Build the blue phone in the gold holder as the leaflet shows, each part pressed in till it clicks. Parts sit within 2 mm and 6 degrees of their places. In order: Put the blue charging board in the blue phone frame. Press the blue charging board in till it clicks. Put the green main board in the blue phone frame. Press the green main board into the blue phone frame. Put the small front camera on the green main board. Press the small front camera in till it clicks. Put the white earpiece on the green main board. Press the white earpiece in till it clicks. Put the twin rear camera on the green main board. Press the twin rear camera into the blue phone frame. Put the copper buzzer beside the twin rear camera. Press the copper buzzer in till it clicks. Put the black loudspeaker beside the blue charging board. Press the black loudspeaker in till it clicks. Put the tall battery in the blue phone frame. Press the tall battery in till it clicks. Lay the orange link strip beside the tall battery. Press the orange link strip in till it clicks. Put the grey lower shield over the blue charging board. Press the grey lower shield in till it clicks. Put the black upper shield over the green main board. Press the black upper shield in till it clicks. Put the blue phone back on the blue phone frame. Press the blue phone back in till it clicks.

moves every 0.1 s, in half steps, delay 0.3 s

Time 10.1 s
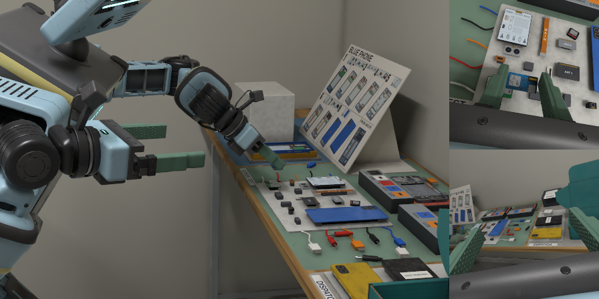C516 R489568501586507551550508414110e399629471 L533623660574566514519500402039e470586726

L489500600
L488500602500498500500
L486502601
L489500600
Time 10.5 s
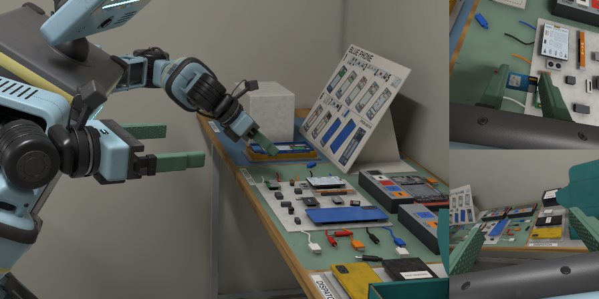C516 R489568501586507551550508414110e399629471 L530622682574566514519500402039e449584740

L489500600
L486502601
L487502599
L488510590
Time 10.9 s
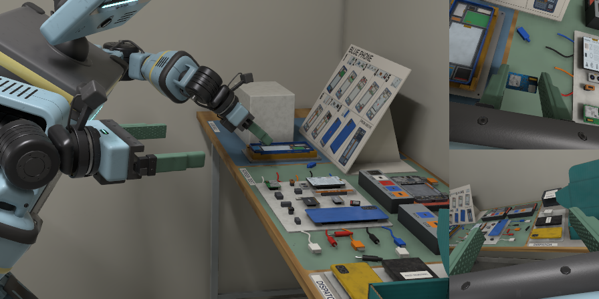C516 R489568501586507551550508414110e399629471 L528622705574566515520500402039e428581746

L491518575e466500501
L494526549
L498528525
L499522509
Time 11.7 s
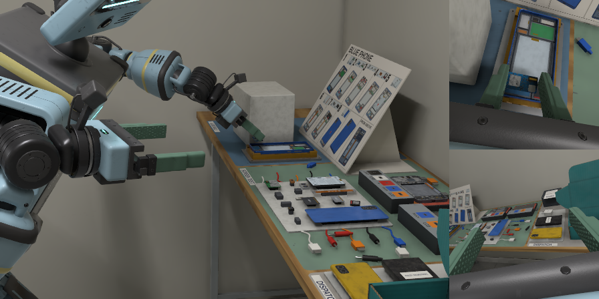C516 R489568501586508551550508414110e399629471 L525628733574566515520500402039e412578747

L496520502500502500500
L496516502
L499504502500502500500
L500500500
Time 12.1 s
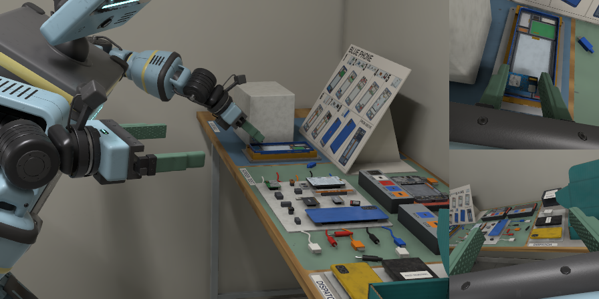C516 R489568501586508551550508414110e399629471 L525630733574566515520500402039e412578747

hold
hold
L500502500
L500506500
L502508501
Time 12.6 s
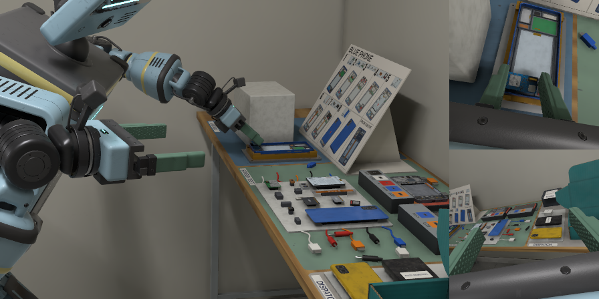C516 R489568501586508551550508414110e399629471 L525631734574566514518500402039e411578747

L502506501
L500504500
L500502500500500500510
L500500500500500500506
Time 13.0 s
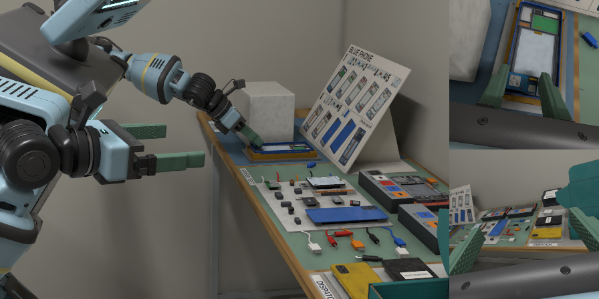C516 R489568501586508551550508414110e399629471 L525632734574566514518500402039e412578747

L500500500
hold
hold
L500498500
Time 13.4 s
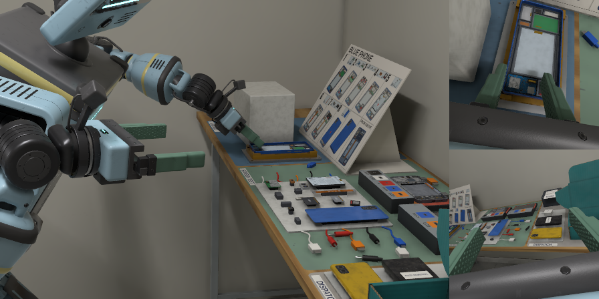C516 R489568501586508551550508414110e399629471 L525633734574566514518500402045e412578747

L500494500
L500492500
L500494500
hold
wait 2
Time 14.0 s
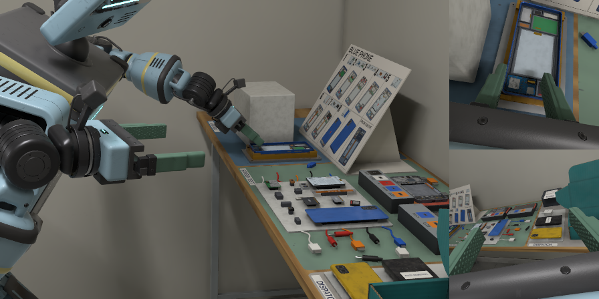C516 R489568501586508551550508414110e399629471 L525632734574566514518500402045e412578747

L500500500500500500467
L498502499
L498504499
hold
L500502500
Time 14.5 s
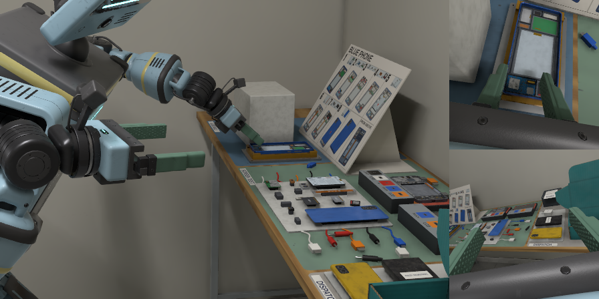C516 R489568501586508551550508414110e399629471 L525631734574566514518500402035e411578747

L498504499
L498508499
L500512500
L500516500
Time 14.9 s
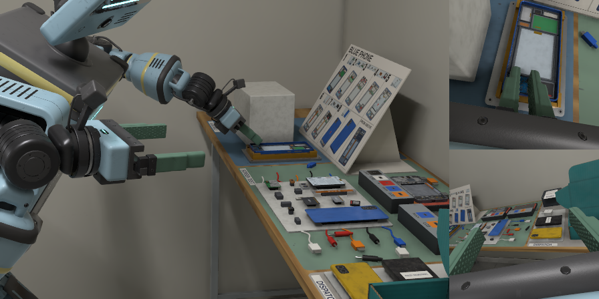C516 R489568501586508551550508414110e399629471 L524632734574566514518500402012e411578747

L498518499
L494522498
L494528498
L496532499
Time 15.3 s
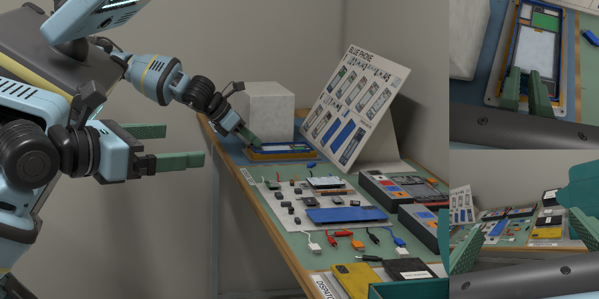C516 R489568501586507551550508414110e399629471 L525634733574565514518500402012e412578747

L496536499
hold
hold
hold
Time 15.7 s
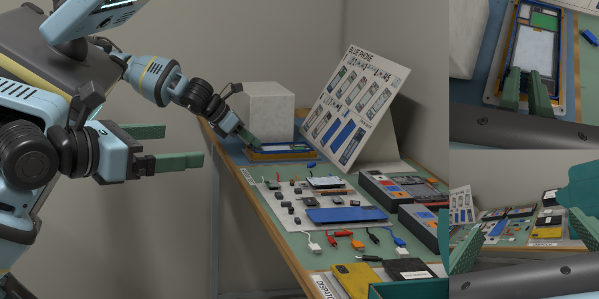C516 R489568501586507551550508414110e399629471 L524634733576563514518501402012e411578747

L498518503
L501500506
L502490504
L501480498
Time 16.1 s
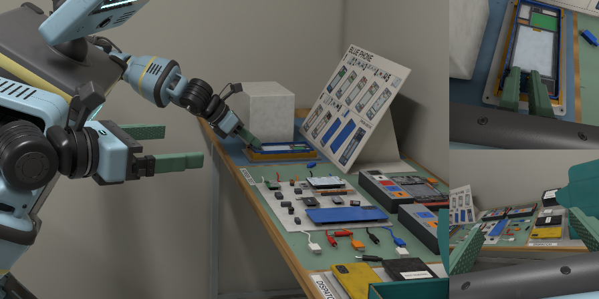C516 R489568501586507551550508414110e399629471 L524634733576563515518501402012e411578747

L499462490
L504448476
L508454445
L511470414500500500540
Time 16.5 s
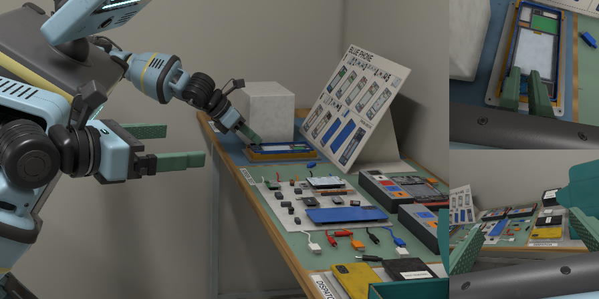C516 R489568501586508551550508414110e399629471 L524631733574566514519500402012e411578747

L514484399500500500540
L512496398500500500540
L512500398500500500530
L513500396
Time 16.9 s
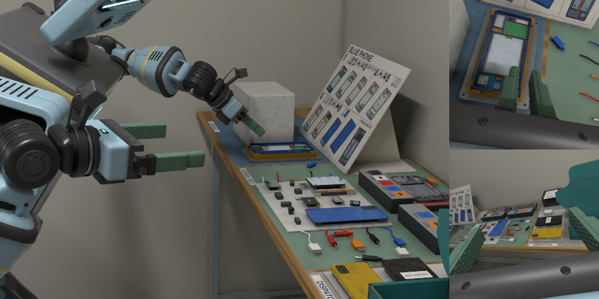C516 R489568501586508551550508414110e399629471 L526622719574566514518500402022e415578747

L513500396500498500500e597512480
L513502396e599510474
L513502396e604510463
L511510397500500500500
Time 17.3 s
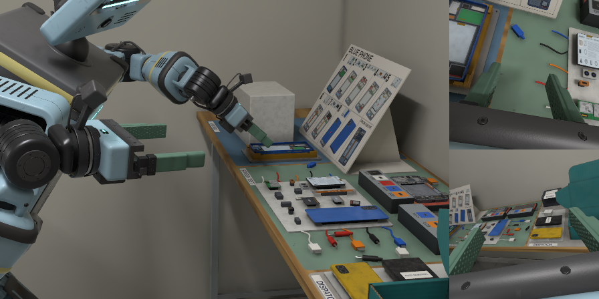C516 R489568501586508551550508414110e399629471 L528622696574566514519500402059e432582745

L512518410
L509530425
L505538456
L501536484
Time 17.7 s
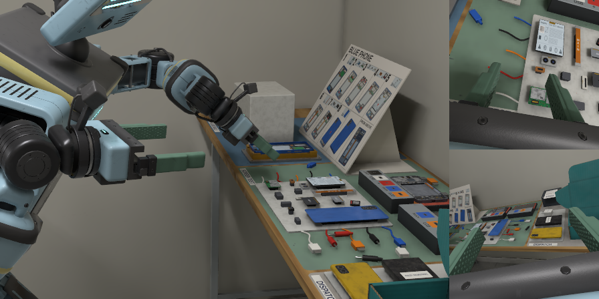C516 R489568501586508551550508414110e399629471 L530623673574566515519500402059e454584737

L499522497
hold
hold
hold
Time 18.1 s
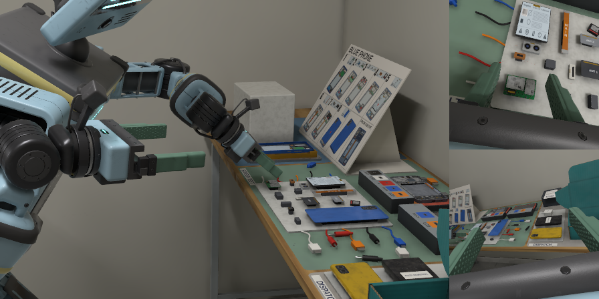C516 R489568501586508551550508414110e399629471 L531631665574566515519500402059e465590730

L500510500
L500518500
L500522500e501502498
L500520500
L500514500
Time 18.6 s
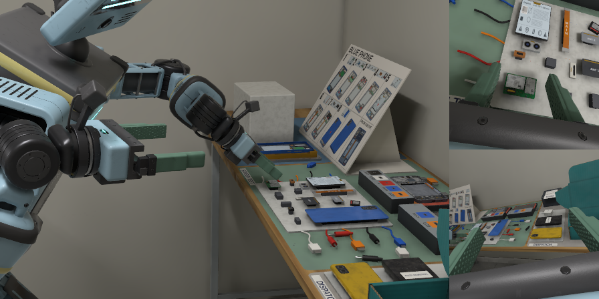C516 R489568501586508551550508414110e399629471 L531632665574566515519500402059e465590730

L500508500
L500504500
hold
hold
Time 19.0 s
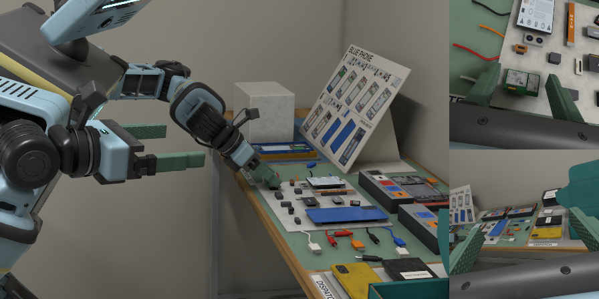C516 R489568501586508551550508414110e399629471 L531636665574566515519500402059e465591729

L500500500501500498495
hold
L500500500500500500495
hold
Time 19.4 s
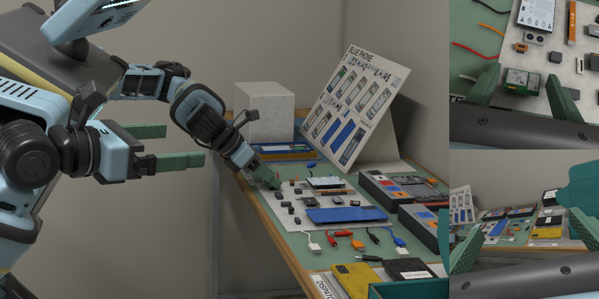C516 R489568501586508551550508414110e399629471 L531636665574566515519500402059e465592729

L500498500500500500495
hold
L500500500500500500495
hold
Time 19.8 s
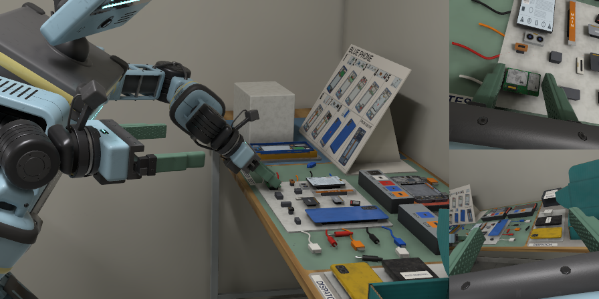C516 R489568501586508551550508414110e399629471 L531636665574565515519500402049e465592729

L500500500500500500495
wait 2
L501476503500500500505
L503452507
L509442530
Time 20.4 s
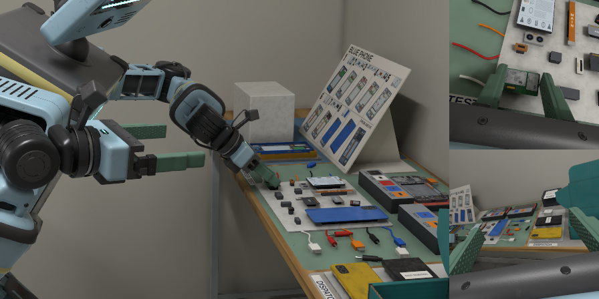C516 R489568501586508551550508414110e399629471 L531636665574565515519500402043e465592729

L517444557
L525460579
L529480591e438478536
L528494595e439482531
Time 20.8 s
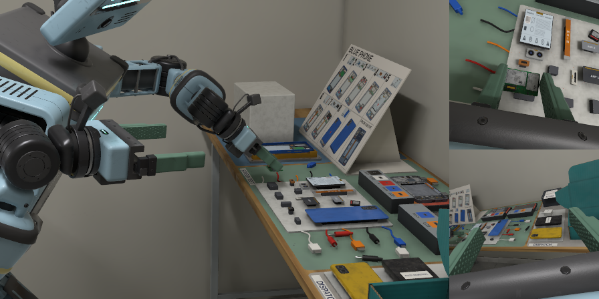C516 R489568501586507551550508414110e399629471 L533626670574565515519500402043e463588731

L528498595500502500500
L530500596
L530500596
L528500595500502500500
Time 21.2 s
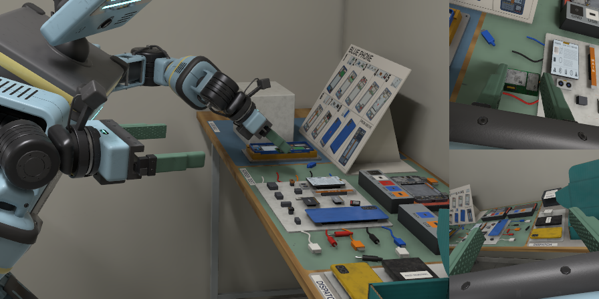C516 R489568501586508551550508414110e399629471 L539622689574566515519500402043e450583739

L528500595
L527502597
L528508593
L524520583500500500500
